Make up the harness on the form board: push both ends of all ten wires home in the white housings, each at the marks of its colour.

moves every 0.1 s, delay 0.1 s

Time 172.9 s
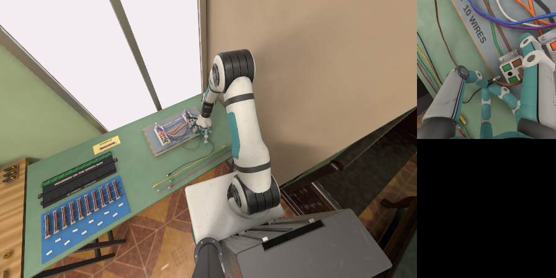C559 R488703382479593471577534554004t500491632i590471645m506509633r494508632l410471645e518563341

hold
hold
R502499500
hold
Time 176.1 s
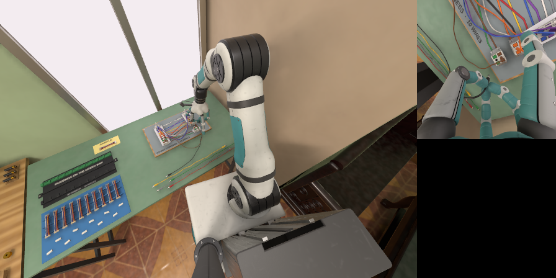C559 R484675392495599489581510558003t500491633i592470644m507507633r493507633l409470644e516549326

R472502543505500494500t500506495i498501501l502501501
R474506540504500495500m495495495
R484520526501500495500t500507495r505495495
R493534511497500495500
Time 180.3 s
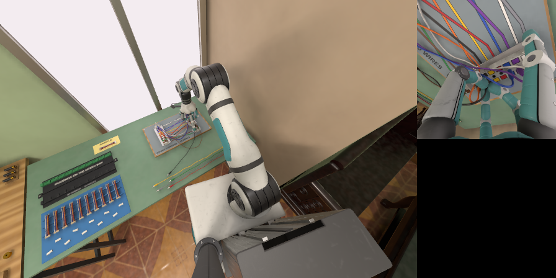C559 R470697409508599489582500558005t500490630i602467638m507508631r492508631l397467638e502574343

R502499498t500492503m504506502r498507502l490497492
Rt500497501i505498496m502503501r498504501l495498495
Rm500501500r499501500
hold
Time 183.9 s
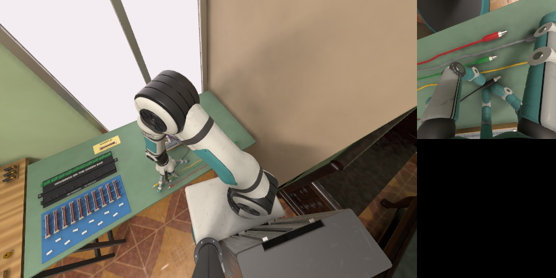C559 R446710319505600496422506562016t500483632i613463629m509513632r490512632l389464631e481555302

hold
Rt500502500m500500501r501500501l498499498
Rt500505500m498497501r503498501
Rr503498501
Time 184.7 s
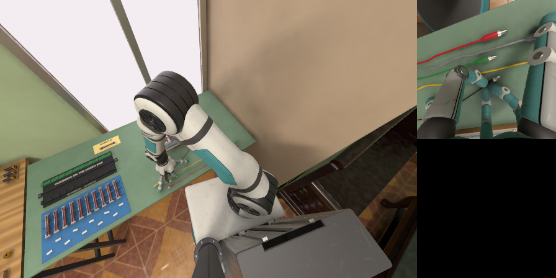C559 R445710319505600496422507562006t500490633i613463629m507509632r493508633l389464631e481555302

Rt500504497i499501501m498498498r502499498
Rt500505497i497501503m498497498r502498498l501500501
Ri496502504l503501502
Rt500504497i495502505m497496498r503497498l504501503
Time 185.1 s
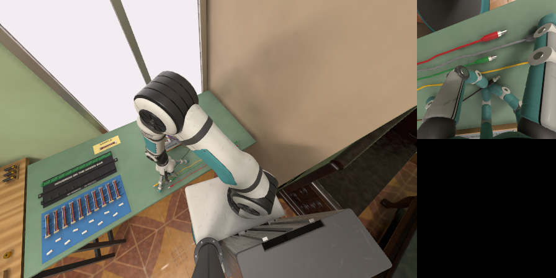C559 R446710319505600496422507562005t500491632i611464631m507510632r494509632l391465633e481555302

Rt500505497i495502505l504501503
Rt500505496i495502504r503496497l506502505
Rt500506496i495501504m496495497l506502505
R502493500500501500500i496501503r504495496l506502504
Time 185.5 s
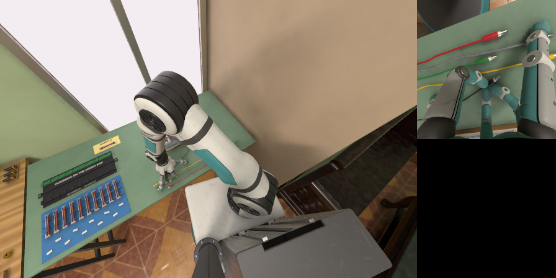C559 R446710319505600496422507562005t500491632i605466636m507510632r494508632l395466636e481555302

R502477501500504499500
R501468507499512498500t500506495i497501502m496494495l505502504
R500475515498524497500t500505496i497501502m497495496r503496497l507502504
R499488522497534495500t500506495i497501502m496495495r504495496l505502503
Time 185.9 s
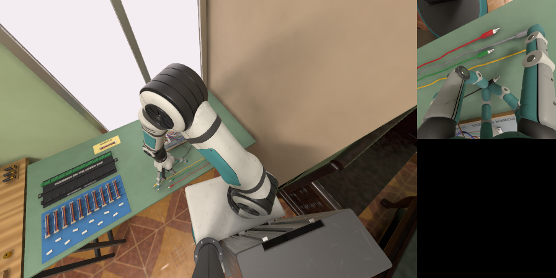C559 R446700323507600493436510576004t500492632i600467639m507509633r494508632l402468641e487550302

R498496524496538495500i497501502l501500501
R498499525496538495500i497501502l502501501
R500500524495538496500l501500500
R500500524495538497500l499500499
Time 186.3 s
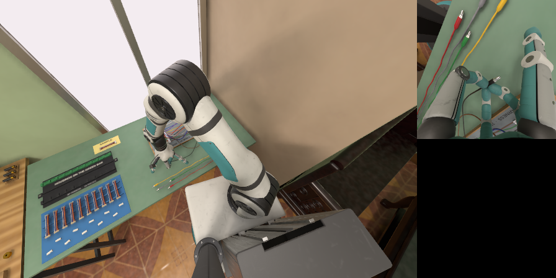C559 R445699333507598482489519598004t500492632i597468642m507509633r494508632l406470644e488554310

R500500523495537498500l501500500
R500499523494537499500l503501501
R500499524494538500500
R500500524494538501500i499500500l504501502
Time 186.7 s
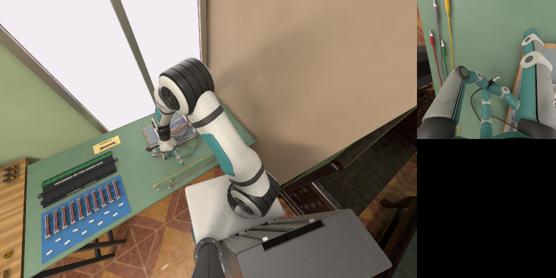C559 R444699343496596472544527586004t500492632i597468642m507509633r494508632l408470644e491557319

R500501523494538502500
R498503524496532502500i499501501
R493507524498519502500i497501502
R492508519499508501500
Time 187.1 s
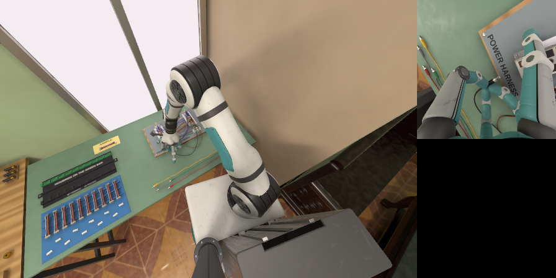C559 R441701354480593470576534556004t500492632i595469643m507509633r494508632l411471645e493561326

R495504509t500505496i500500499m497495496r503496496
Rt500504497i500500499m497496497r503497497
R502499499i499500500
Ri496501502
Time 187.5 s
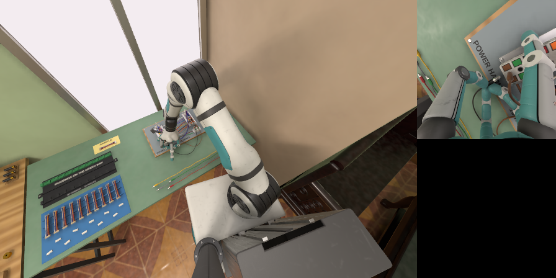C559 R440703356480593471577534554004t500491632i593470643m507509633r494508632l411471645e493563327

Ri495501502
hold
R500501503
R499502507
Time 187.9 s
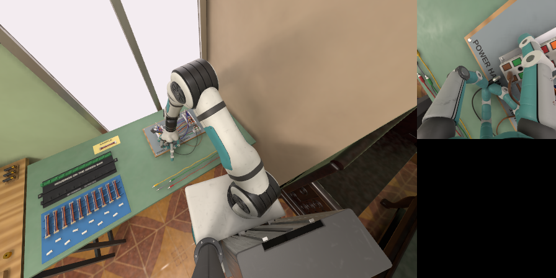C559 R440703357480593471577534554004t500491632i588471645m507509633r494508632l411471645e493563328

R498499506500501500500
R497494502t500505496i501502500
R497491501t500506496m496495496r504496496
R497491503t500506495m496494495r504495496
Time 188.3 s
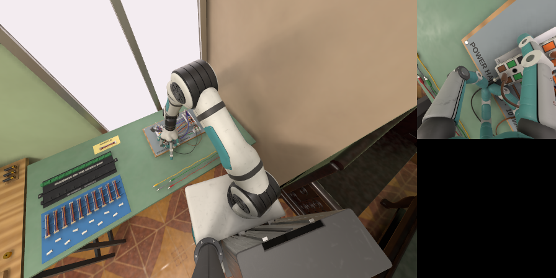C559 R439702358480593471577534554004t500492632i589471645m506510633r493508632l411471645e492563328

R498492504
R498492505t500507495m497493494
R498492506r505496496
R498493506
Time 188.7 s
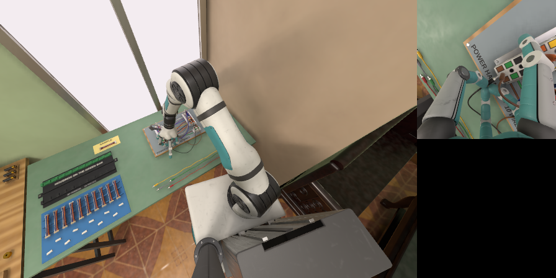C559 R438699360480593471578534553005t500491633i589471645m505511633r493507632l411471645e493563327

R499494506t500506495m498493496r505496497
R500495505t500505496m498497498r504497497
R500496504
R499496504r505496496
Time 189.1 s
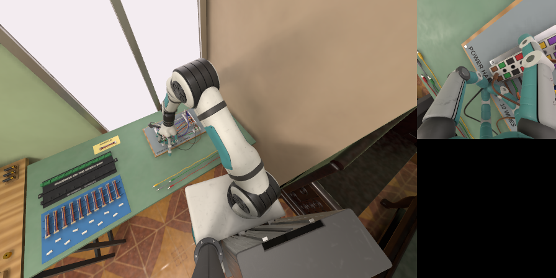C559 R437697362480593471577534553002t500492633i589471645m506507631r492508633l411471645e493563328

R499497505
R499498505
R500499504
R500498503
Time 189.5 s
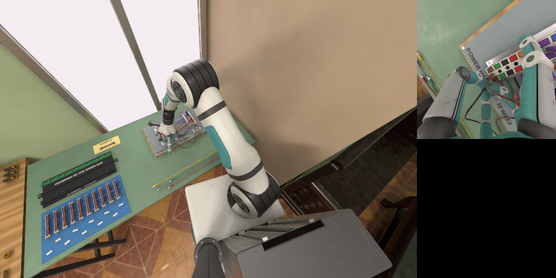C559 R436697364480593471578534553002t500492633i589471645m505506631r492508634l411471645e493564329

R502486498502500499500
R505473493504500497500
R506463490505500495500
R505460491506500494500
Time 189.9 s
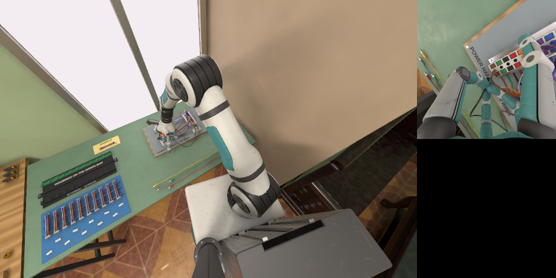C559 R438687362483595475579528555002t500493632i589471645m505506631r493509634l411471645e496556322

R496463501509500492500t500505496m498498498r505495495
R485470512511500489500m497497498r505494495
R473487517511500488500m498498498r505495495
R468506518509500489500t500504497m498498499r505495496
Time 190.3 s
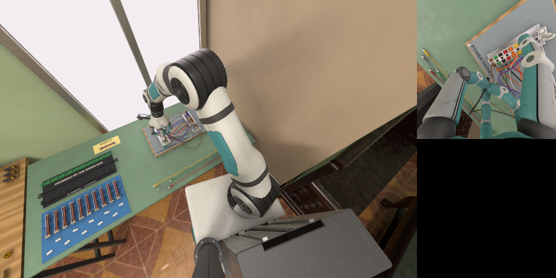C559 R430676368500600492582505558001t500493632i589471645m505506631r493508634l411471645e493553316

R477523512502500491500m498498498r505495495
R492533505497500494500t500505496m497498498
R505532503496500497500
R511523505498500499500t500504497m498498499
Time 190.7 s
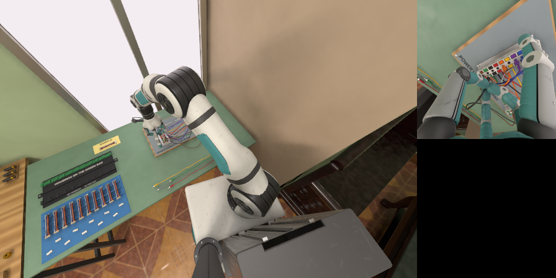C559 R427688370508599489582499558001t500493632i589471645m505506631r493508634l411471645e484566322

R509512504
hold
Rr504495496
Rt500503497i504499498m498499499r504496496l497499498
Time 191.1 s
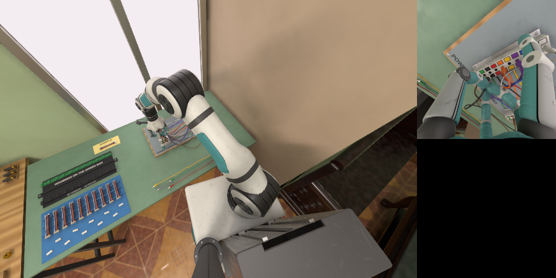C559 R429691372508599489582500557001t500493632i589471645m505506631r493508634l411471645e484568323

R502499499i506498497l494498497
Ri506498497l494498497
Ri505498497l494498497
Rt500503498i504498498l496499497
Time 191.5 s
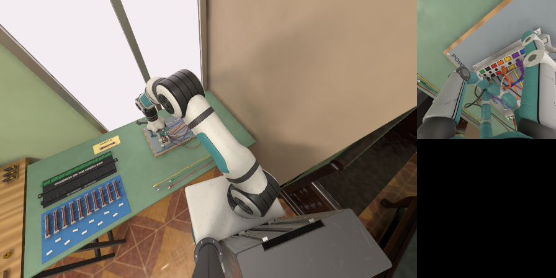C559 R429691372508599489582500558001t500493632i595469642m505506631r493508634l405469642e484567323

Ri504499498l497499498
Rl497499498
hold
hold
Ri501499499
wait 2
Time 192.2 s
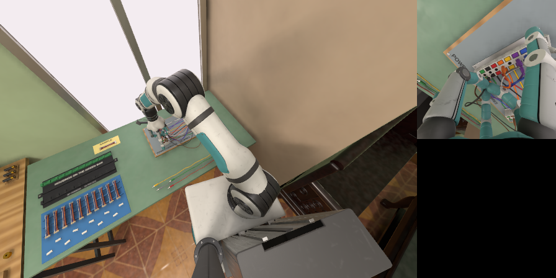C559 R429691372508599489582500558001t500493632i599467639m505506631r493508634l401468640e484567323

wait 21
R500502499
R499504499
R500506500
R501505500
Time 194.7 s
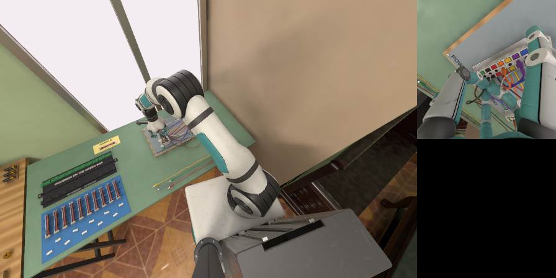C559 R428693372508599489582500558001t500493632i599467639m505506631r493508634l401468640e483569324

R501503502
R501502504
R501502504t500504497i499500501
Ri498501501r505495496l502501501
